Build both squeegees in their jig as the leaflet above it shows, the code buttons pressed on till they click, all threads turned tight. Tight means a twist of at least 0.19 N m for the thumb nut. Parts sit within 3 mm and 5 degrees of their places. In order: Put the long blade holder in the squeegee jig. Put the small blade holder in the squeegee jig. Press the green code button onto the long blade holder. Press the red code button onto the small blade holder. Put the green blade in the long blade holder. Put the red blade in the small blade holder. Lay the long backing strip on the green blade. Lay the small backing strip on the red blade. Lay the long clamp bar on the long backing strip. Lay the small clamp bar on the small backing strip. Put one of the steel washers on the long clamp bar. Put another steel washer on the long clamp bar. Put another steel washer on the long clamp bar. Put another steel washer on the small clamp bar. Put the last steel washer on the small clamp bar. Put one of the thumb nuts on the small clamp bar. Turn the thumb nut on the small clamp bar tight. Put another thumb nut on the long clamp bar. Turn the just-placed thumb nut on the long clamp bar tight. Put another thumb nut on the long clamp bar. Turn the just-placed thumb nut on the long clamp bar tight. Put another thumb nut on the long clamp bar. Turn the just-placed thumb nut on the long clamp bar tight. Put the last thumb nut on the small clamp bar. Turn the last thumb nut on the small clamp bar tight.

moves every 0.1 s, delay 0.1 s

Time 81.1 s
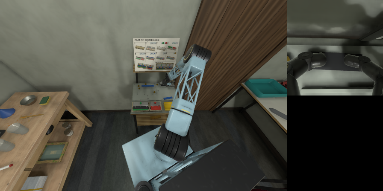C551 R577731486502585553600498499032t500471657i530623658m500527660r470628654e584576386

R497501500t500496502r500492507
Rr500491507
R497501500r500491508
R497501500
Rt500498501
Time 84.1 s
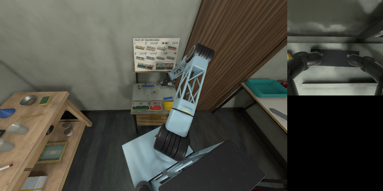C551 R578729485502585553600499498050t500462660i530625657m500536662r470624658e586574383

R500507500r500501499
Rt500503499m500497498r500498501
Rt500505499m500495498
Rr500498502
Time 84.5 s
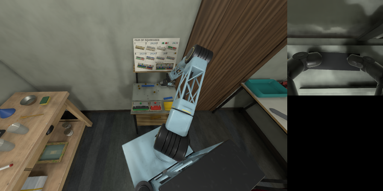C551 R578731486502585553600499498049t500463658i530625657m500535661r470627655e586577385

Rt500499501m500495500
Rt500499501m500497499
Rt500503500i500496504m500492497r500493506
Rt500507499i500493506m500488495r500493506
Rt500508499i500493506m500486494r500493506
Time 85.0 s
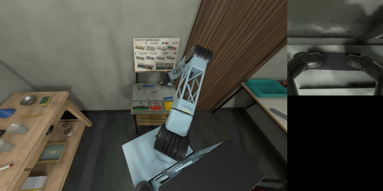C551 R579731486502585553600499498043t500464657i530624658m500531660r470627655e586577385

Rt500508498i500492506r500493506
Ri500492506
Ri500492506
Ri500492505r500493506
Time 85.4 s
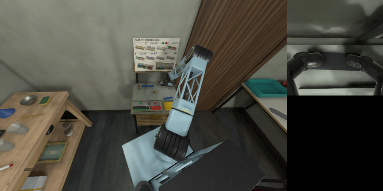C551 R579731486502585553600499498043t500464657i530615665m500531660r470626655e586577385

Ri500492505
R499503500
R499502500i500493504
R499501500
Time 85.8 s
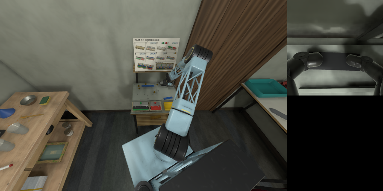C551 R579731486502585553600499498043t500464657i530606671m500531660r470626656e585576385

hold
R499500500i500496502m500486494r500493506
hold
hold
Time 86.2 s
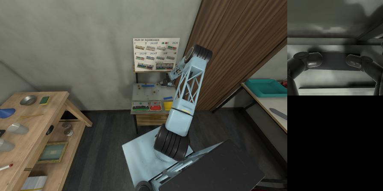C551 R579731486502585553600499498043t500464658i530600674m500531660r470625656e585576385

Ri500498501r500493506
R499500500
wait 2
Rt500509497i500499500r500493506
R499500500
hold
R498498500i500498500
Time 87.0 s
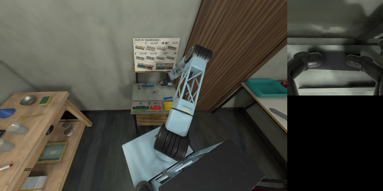C551 R579730486503585553600498498043t500464658i530596676m500531660r470624657e585576385

R498497500
R498494500r500492506
R499492500
R499492500r500492506
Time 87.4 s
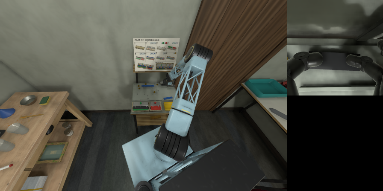C551 R579729486502585553600499498043t500464658i530594676m500531660r470621660e585575384

Rr500492506
Rr500492505
Rr500492505
Rr500492505
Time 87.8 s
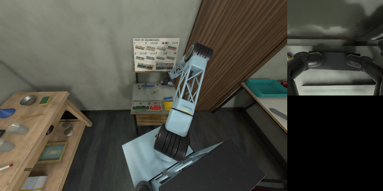C551 R579727486502585553600499498043t500464658i530594676m500531660r470614665e584573384

R499497495r500492505
R500492485
R503490475499500501500r500492505
R507492468497500501500r500493504
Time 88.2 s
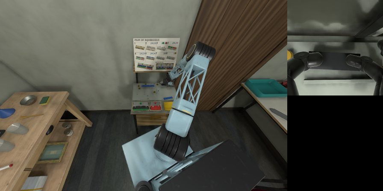C551 R579725482502585553600498498043t500464658i530594676m500531660r470607670e586571382

R507496465496499501500r500493504
R507499464495499501500r500493504
R509500463495500501500r500494503
R508500464495500500500r500495503
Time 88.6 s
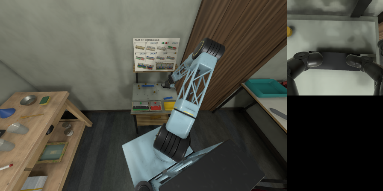C551 R581724468501588548600499499043t500464658i530594676m500531660r470599674e590565376

R507502464495499500500
R508503465495499500500
R506507472496500500500
R503513485497500500500
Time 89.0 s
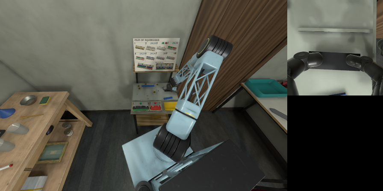C551 R585725453501590543600499499043t500464658i530594676m500531660r470595676e593560371

R501516496
R499515499
R499510500
hold
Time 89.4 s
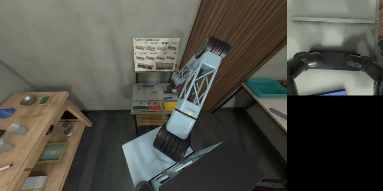C551 R585728451503591541600497500043t500464658i530594676m500531660r470601673e593562373

hold
R500506500
hold
Rt500504498m500493497r500497502
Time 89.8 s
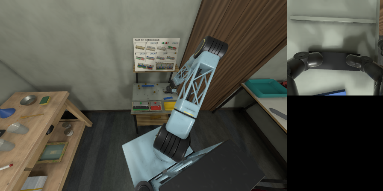C551 R585729451505591541600495500043t500464658i530594676m500531660r470601673e591562374

Rt500499500m500499500r500501500
Rm500501500r500499500
Rt500499501r500499500
hold
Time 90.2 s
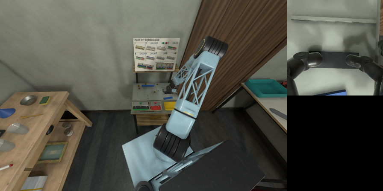C551 R585729451505591541600495500043t500464658i530594676m500531660r470603672e591562374

Rt500501500i500502499m500501500r500500501
Rt500502499i500504498m500501500r500500501
R502502500500499504500m500501500r500501500
R502495500499496503500t500501499
R501493500498489500500t500502500i500528482m500497500r500520486
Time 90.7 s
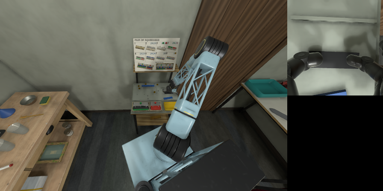C551 R585729451504591540600495500044t500465658i530597675m500532660r470605671e591562374

R500493500495481496500t500503500
R499496500493475492500m500499500
R499496501491469490500t500504499i500504497m500496498r500503497
R500495499490465489500t500501500i500502498m500499500r500502498
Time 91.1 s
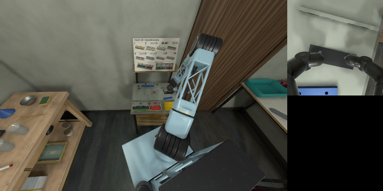C551 R585727450500594535596491525040t500467658i530623659m500530660r470623658e581558376

R500495499490462489500t500501500
R499495499489461490500
R500496499489461491500
R500496499489461493500e482505508
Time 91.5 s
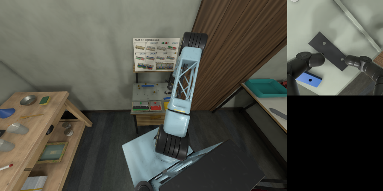C551 R585725450499598522568485571037t500468658i530624657m500529660r470624657e567557381

R500496499490462495500
R500496499490464496500
R500497499492472498500
R500498500494480499500
